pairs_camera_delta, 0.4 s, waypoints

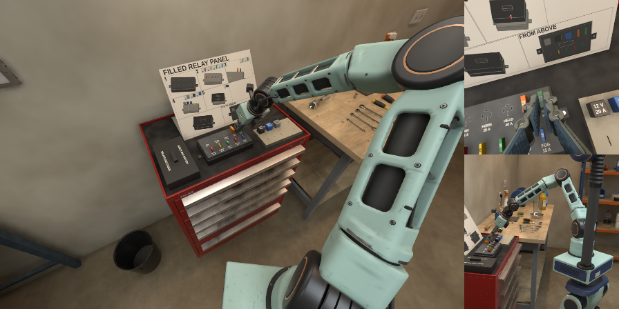R 33 -124 815, -26 19 95, 88 -37 31, 7. Camera 609, 0 -66 -76

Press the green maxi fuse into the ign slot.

position x=+1 y=+12 z=+14 rotation rx=-0.8 ry=+0.1 rz=-0.3 grip=-7
